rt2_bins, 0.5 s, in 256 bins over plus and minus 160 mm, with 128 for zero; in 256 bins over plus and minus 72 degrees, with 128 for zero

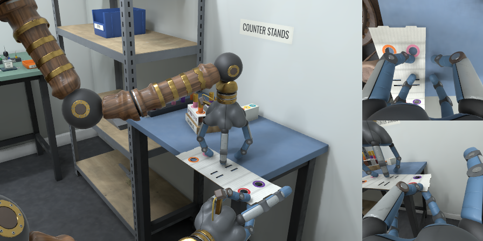R 745 19 804, 63 78 0, 51 -42 -75, 2, tips 0 -11 178, 129 0 169, -1 10 177, -128 0 170. L 703 252 822, 1 4 -100, 11 99 4, 63, tips 0 42 179, 42 1 179, 1 -40 178, -42 0 179. Base. Camera 591 -729 1366, -2 91 -40, 100 3 0

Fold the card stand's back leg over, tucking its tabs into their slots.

0 126 130 145 97 92 133 255 128 126 129 120 128 132 129 129 128 136 128 132 128 128 127 128 128 128 159 128 128 128 129 127 128 127 126 129 128 128 128 128 128 128
